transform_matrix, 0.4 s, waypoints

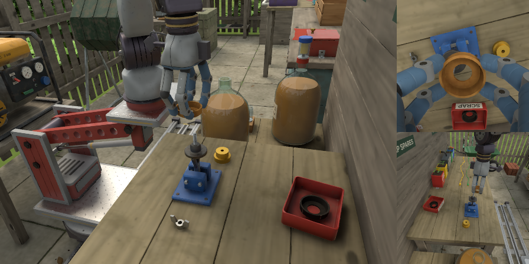R 615 -372 199, 0 0 -100, 21 98 0, 36, tips 19 -26 146, 18 26 146, -18 26 146, -18 -27 146. Base. Camera 804 -867 452, -28 81 -52, 95 30 -5
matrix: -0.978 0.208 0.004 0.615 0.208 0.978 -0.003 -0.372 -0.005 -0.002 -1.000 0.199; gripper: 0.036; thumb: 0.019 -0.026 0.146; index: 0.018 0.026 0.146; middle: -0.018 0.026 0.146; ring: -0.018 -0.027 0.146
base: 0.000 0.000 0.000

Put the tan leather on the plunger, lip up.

matrix: -0.980 0.201 0.005 0.633 0.201 0.980 -0.007 -0.398 -0.006 -0.006 -1.000 0.159; gripper: 0.022; thumb: 0.019 -0.019 0.144; index: 0.018 0.016 0.143; middle: -0.018 0.015 0.144; ring: -0.018 -0.016 0.144
